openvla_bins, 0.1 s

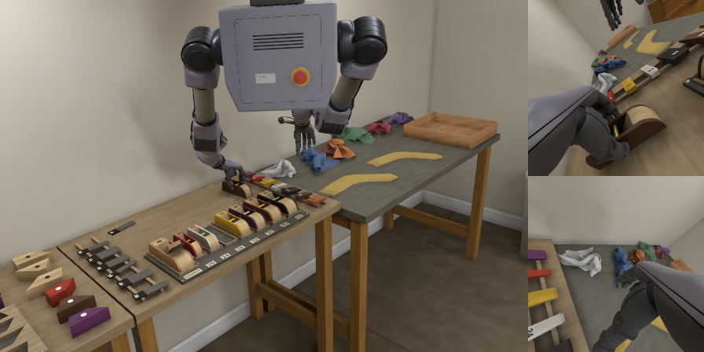R 154 -111 2003, 1 94 34, 21 -33 92, 96, tips 15 -12 123, 26 105 124, 5 106 125, -16 106 122, -40 102 103. L -118 36 2024, 15 87 47, -66 44 -60, 40, tips 15 -19 124, 23 -74 126, 5 -74 126, -11 -40 66, -27 -38 60. Base. Camera 1698, -6 -92 -39

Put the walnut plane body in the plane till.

128 128 128 128 128 128 255 128 128 128 128 128 128 128 128 128 128 128 128 128 128 128 128 128 128 128 128 128 61 129 117 124 128 132 127 128 132 126 128 127 127 128 127 127 128 128 128
